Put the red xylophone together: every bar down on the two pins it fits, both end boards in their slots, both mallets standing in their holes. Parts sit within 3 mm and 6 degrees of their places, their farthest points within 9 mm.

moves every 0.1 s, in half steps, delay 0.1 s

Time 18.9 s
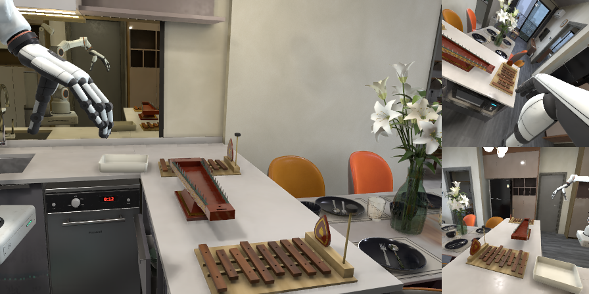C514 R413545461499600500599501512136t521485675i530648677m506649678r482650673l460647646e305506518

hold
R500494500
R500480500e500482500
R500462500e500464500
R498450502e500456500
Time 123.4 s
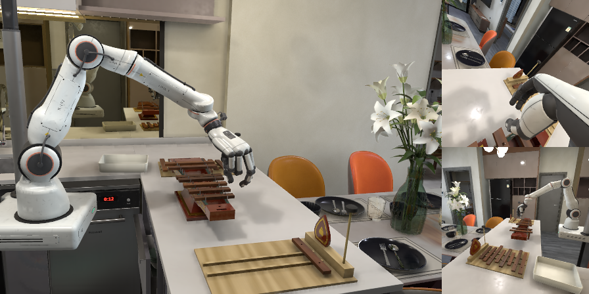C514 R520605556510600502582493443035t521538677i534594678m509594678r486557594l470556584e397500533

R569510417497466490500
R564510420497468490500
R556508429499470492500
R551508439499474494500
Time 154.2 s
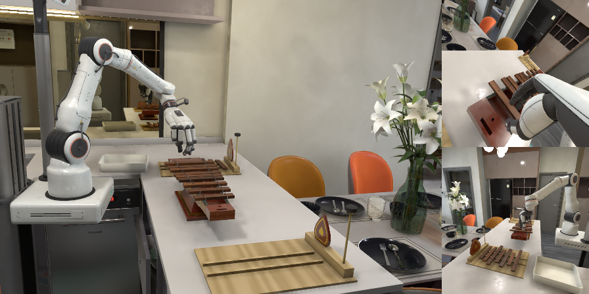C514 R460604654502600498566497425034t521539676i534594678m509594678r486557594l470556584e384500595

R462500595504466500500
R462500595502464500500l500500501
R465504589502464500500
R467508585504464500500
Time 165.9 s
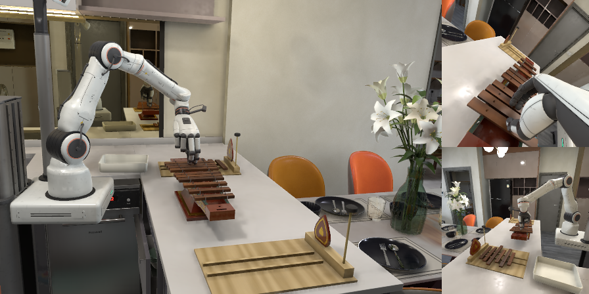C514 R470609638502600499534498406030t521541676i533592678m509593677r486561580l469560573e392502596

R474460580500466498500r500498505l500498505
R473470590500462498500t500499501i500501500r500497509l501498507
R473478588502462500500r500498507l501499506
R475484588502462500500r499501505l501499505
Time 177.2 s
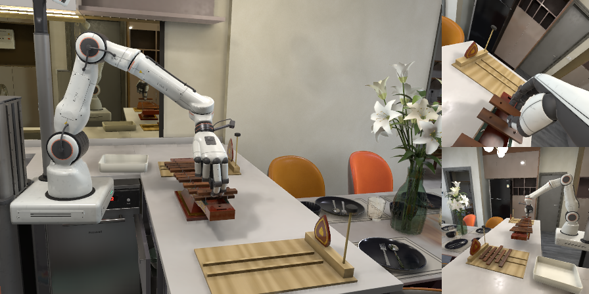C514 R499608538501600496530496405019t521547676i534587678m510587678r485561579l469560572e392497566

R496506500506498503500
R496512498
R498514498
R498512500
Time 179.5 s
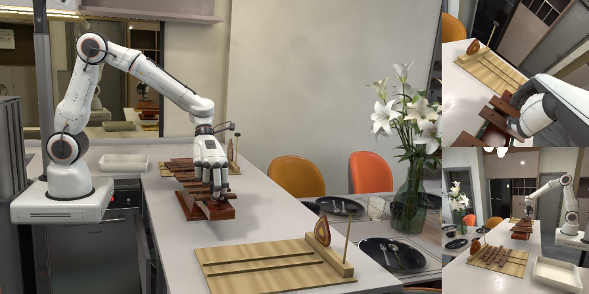C514 R499611538500600499531500405025t521544676i534591678m509590678r486561579l468560572e393497566

Rt500493501r500497509l501499506
Rr499499506l501499503
R495490508500498500500r499500505l502497505
R492476519500496500500m499500501r500500503l502498504
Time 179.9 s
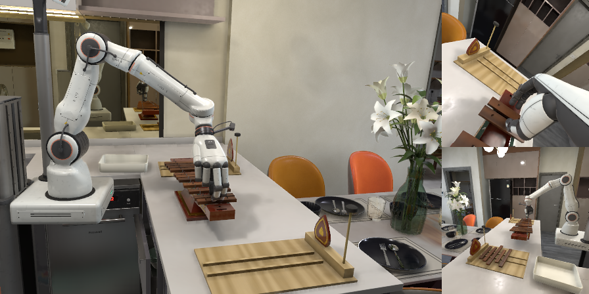C514 R499611539500600500531500405035t521538677i534594678m510595677r486558589l469557579e393497566

R487468547500490500500t500501500r500500503l501499505
R480472576500482500500t500502500l500500503
R476480598500476500500t500503500m500499500r500499502
R473490604500474500500
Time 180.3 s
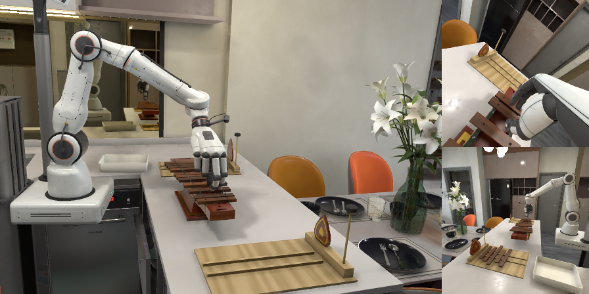C514 R496605551500600499540499409036t521537677i534594678m509595678r486558592l470555584e387495567

R473498606502474500500
R473498606502474500500
R475498606502474500500
R475498606504474500500
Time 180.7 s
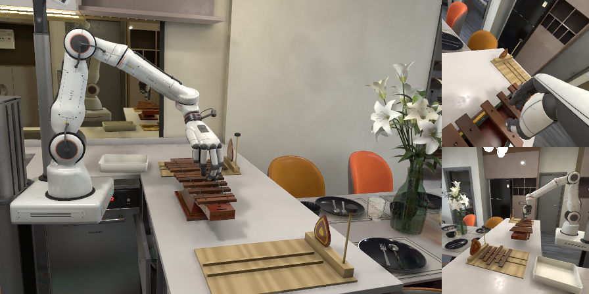C514 R491604574501600498557498418034t521539677i534594678m509594678r486557594l469555584e380494569

R475500606504474502500
R475498606504474500500
R475498606504474500500
R475498604502474500500
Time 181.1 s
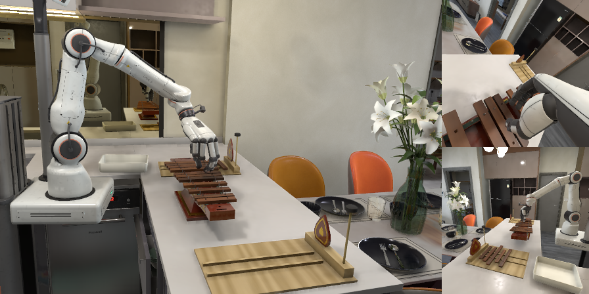C514 R486604597501600499572498430034t521539677i534594678m509594678r486557594l469555584e377494571

R475498604502472500500
R475498606504472500500
R475498606504474500500
R477500604502474500500
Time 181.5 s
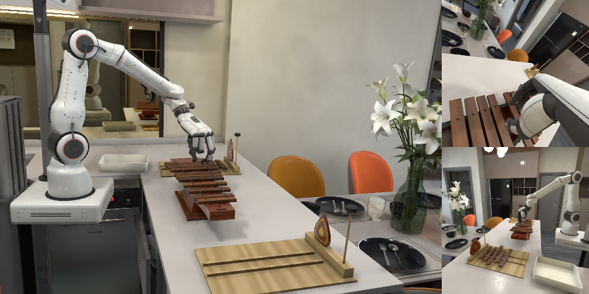C514 R481604617502600499583498444034t521539677i534594678m509594678r486557594l469555584e378494574

R477498606502474500500
R475498604502474502500
R475498604504474500500
R475498604504474500500
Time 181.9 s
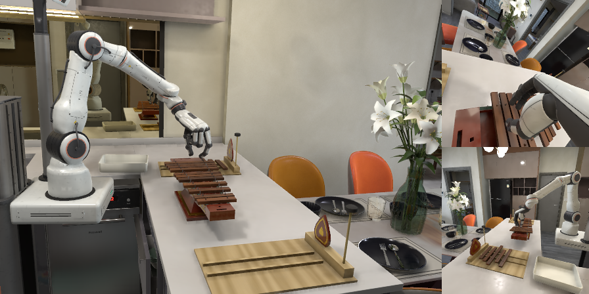C514 R476604643502600498593498463034t521539677i534594678m509594678r486557594l469555584e380495580

R475498604502474500500
R477498604502474500500
R477498606502472500500
R475498604502472500500
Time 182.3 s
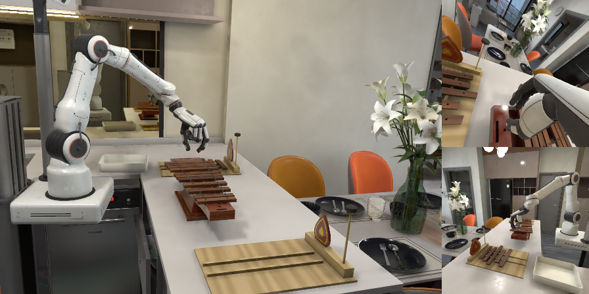C514 R470603666502600499598498481034t521539677i534594678m509594678r486557594l469555584e383497588

R475502604502474500500
R477506604504474500500
R477516602504474500500
R478524600502474498500
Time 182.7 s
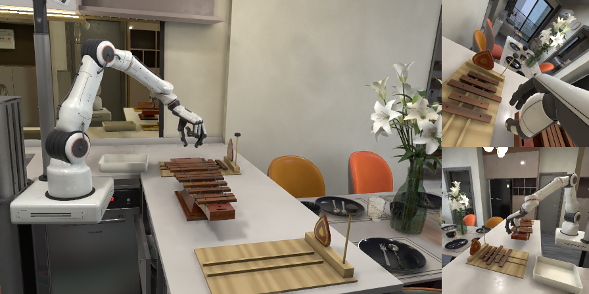C514 R465605689502600499600498501034t521539677i534594678m509594678r486557594l469555584e385501598

R478540596502476498500
R481554589502478498500
R484572573504482500500
R491584551504488500500
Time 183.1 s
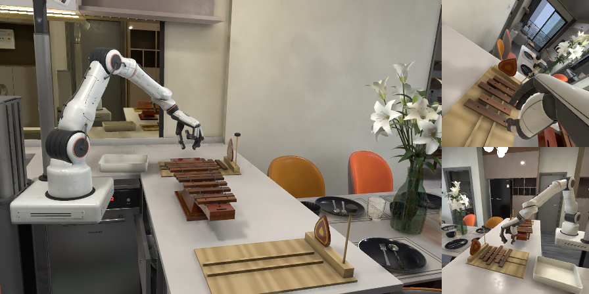C514 R461615710503600498598497518034t521539677i534594678m509594678r486557594l469555584e388509611

R495578530504492500500
R497560512
R500534502
R500514498502500498500
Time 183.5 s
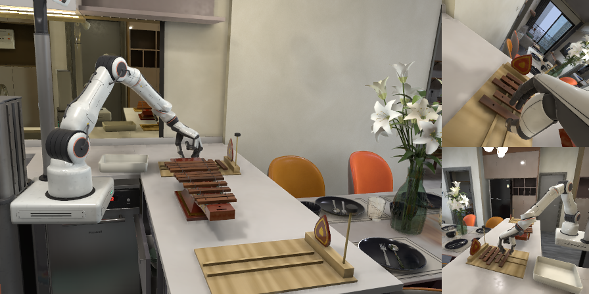C514 R460630715502600499597498523034t521539677i534594678m509594678r486557594l469555584e390515619

hold
hold
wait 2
R500498496
hold
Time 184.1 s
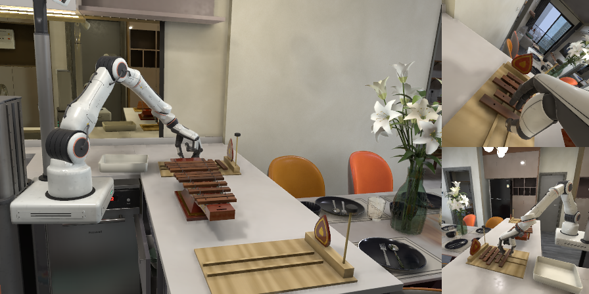C514 R460631716503600500597497523034t521539677i534594678m509594678r486557594l469555584e391516620

hold
hold
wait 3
R498512498
R498526498500498500500
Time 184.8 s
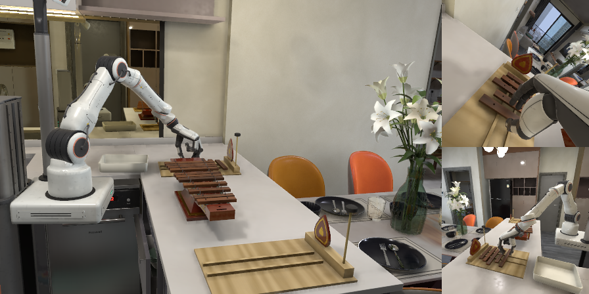C514 R460631715503600500597497523034t521539677i534594678m509594678r486557594l469555584e391516619

R498528498
R498518498
R486508495
R475500491
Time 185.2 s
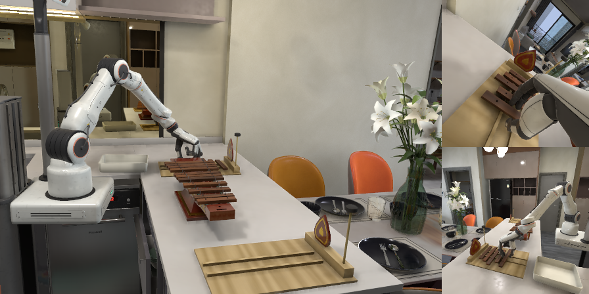C514 R459636715503600500597497524034t521539677i534594678m509594678r486557594l469555584e391518621

R473496491
R481498492
R498500498
R512502501
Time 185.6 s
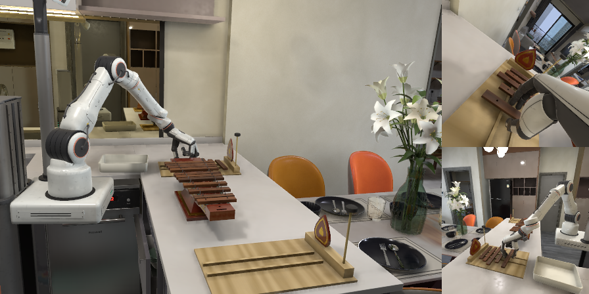C514 R455636714503600500597497524034t521539677i534594678m509594678r486557594l469555584e389516620

R512508501
R504512498
R498508498
R498502498
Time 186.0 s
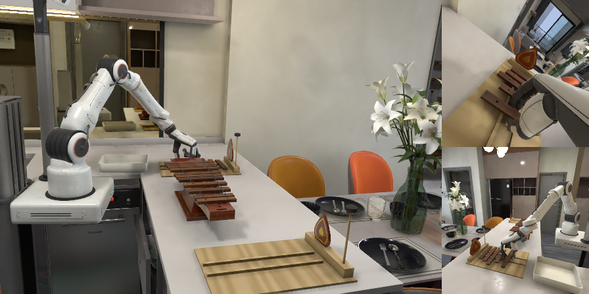C514 R457638715503600500597497524034t521539677i534594678m509594678r486557594l469555584e391518621

hold
hold
Rt500505500i500495500m500495500
Ri500490500
Rt500505500i500495500m500494500
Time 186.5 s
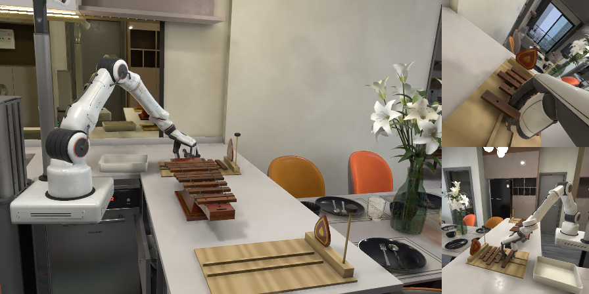C514 R457639715503600500597497524029t521541677i534591678m509592678r486557594l469555584e391518622

Rt500505500i500495500m500494500
Rt500501500i499499500m500499500
Rt501510497i499493498m500496498r500500498l501501499
Rt502521493i498489496m500492495r500500496l501501497
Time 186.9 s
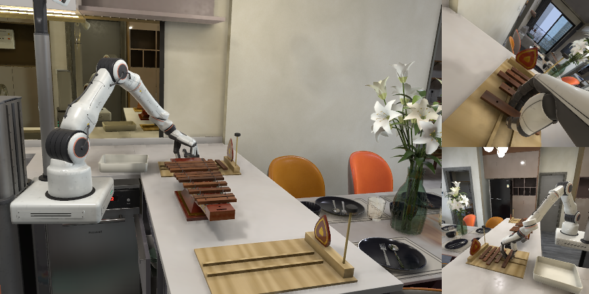C514 R457639715503600500597497524022t521543677i534587679m509587679r486557594l469555584e391518622

Rt503526491i498487495m499489494r500500496l501501496
R500486498500504500500m499489495r500500496l501501496
R498466496500510500500t503526491i498486495r500500496l501501496
R499442492502518500500r500501496
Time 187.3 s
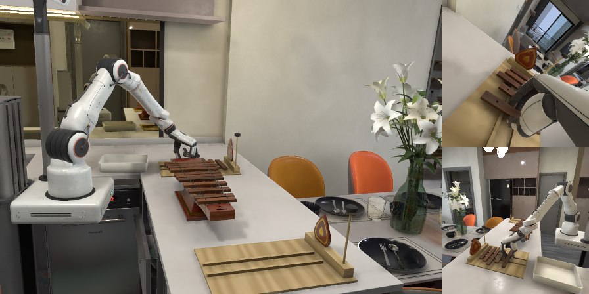C514 R457637715503600500598497522019t521546676i534586678m508587677r486557588l470557579e390518622

R502422482500528500500r500501496l500501497
R505414472500534500500m500488495r500501496l500501497
R506418464500534502500r500501496l500501497
R507430454498536502500
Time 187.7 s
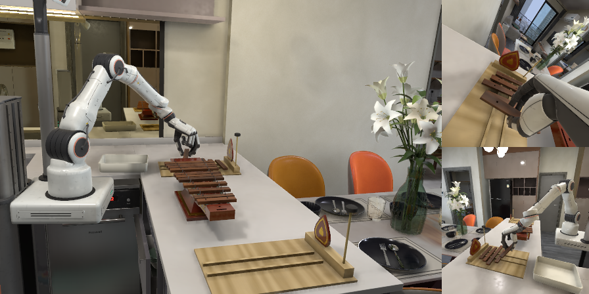C514 R458623711503600501600497504019t521546676i534586678m509587677r486558584l470558576e388514618

R510438445498536502500r499501497l500501498
R511446437498536500500
R513452429498536500500
R516462421498536502500r500502499l500500499
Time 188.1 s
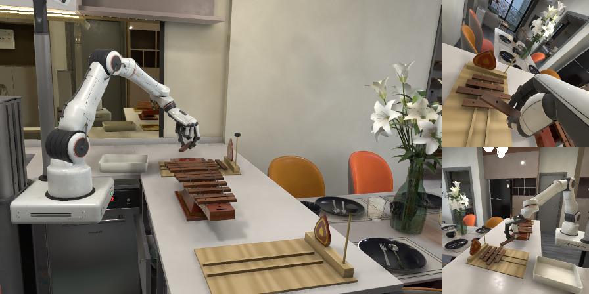C514 R460610701503600500597497477019t521546676i534586678m509587677r486559581l469559573e387510613

R519468413498538502500
R517476409498538502500
R520480406496536500500
R520486400496536500500
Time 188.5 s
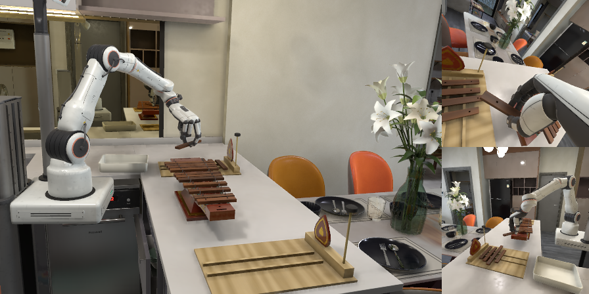C514 R464602681502600500586498449019t521546676i534586678m509587677r486560580l469559572e387506606

R521490394496536500500
R521496392498536502500
R521500394498534502500
R523504394496534500500
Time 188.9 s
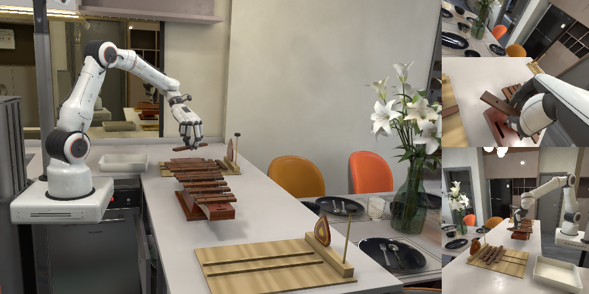C514 R468601659501600499570498429019t521546676i534586678m509587677r486560580l469559572e387502598

R521506392496534500500
R521508392496532500500
R521506394496532500500t504526491r499501499
R521510394496532500500
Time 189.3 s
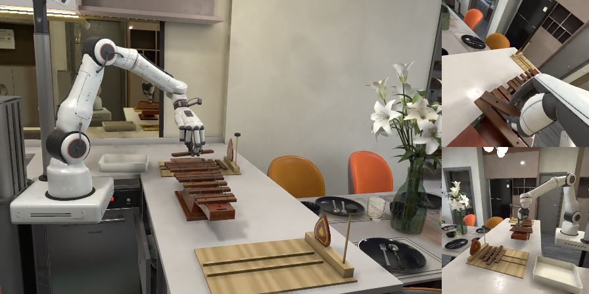C514 R473602637501600498551497414019t521546676i534586678m509587677r486560580l469559572e388500591

R521514396498530500500
R517518411498526500500
R512522441496518500500
R505520466496510500500
